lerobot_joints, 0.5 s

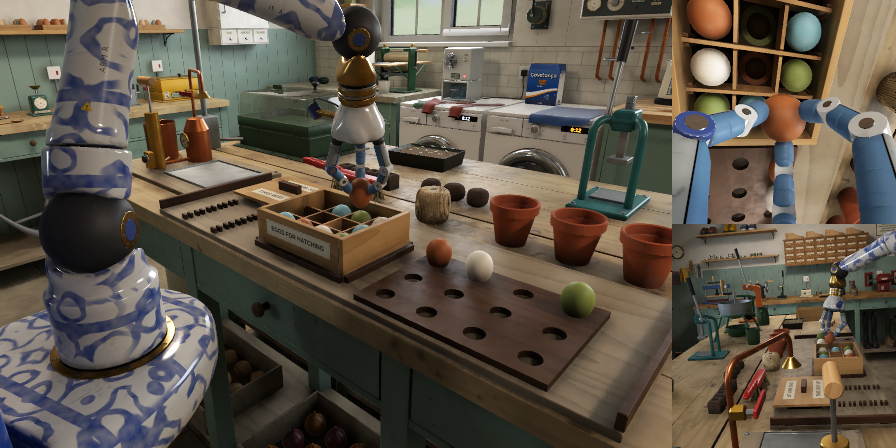R joints -23 18 -68 107 33 64 -18, 442 -200 146, 23 8 -97, 76 -64 13, 32, tips 0 -23 146, 20 11 147, -23 13 146. Torso joints 484. Base. Camera -300 -538 386, 83 43 -36, 46 -89 -2
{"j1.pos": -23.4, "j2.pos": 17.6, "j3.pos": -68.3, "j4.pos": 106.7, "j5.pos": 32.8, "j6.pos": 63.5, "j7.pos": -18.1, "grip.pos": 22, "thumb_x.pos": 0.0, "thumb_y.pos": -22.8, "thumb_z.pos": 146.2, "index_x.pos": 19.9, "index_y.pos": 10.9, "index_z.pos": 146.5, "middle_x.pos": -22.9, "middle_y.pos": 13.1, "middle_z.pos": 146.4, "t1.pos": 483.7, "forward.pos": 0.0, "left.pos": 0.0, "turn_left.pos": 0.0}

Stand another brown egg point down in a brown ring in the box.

{"j1.pos": -32.5, "j2.pos": 22.0, "j3.pos": -61.8, "j4.pos": 106.9, "j5.pos": 37.5, "j6.pos": 58.5, "j7.pos": -10.7, "grip.pos": 12, "thumb_x.pos": 0.0, "thumb_y.pos": -18.5, "thumb_z.pos": 144.8, "index_x.pos": 13.0, "index_y.pos": 7.1, "index_z.pos": 143.6, "middle_x.pos": -16.6, "middle_y.pos": 9.3, "middle_z.pos": 144.2, "t1.pos": 483.4, "forward.pos": -0.1, "left.pos": -0.2, "turn_left.pos": 0.0}
